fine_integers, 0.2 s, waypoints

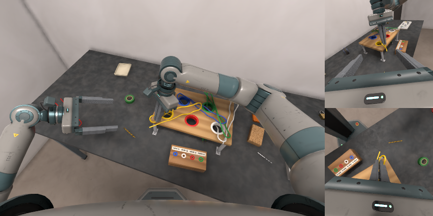R 472 24 177, -12 19 -97, 85 53 0, 3. L 451 207 246, 28 -87 -41, -95 -31 0, 128. Base. Head 0 54. Camera 127 2 744, 58 0 -82, 0 -100 0
47205,2390,17721,-14248,-25682,-1611,334,45081,20712,24563,17855,-12956,11602,12800,0,0,0,4,9504

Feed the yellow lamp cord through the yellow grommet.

49196,-708,17063,-14012,-25272,-1954,48,45081,20713,24563,17860,-12960,11598,12800,-3,-10,1,4,9480
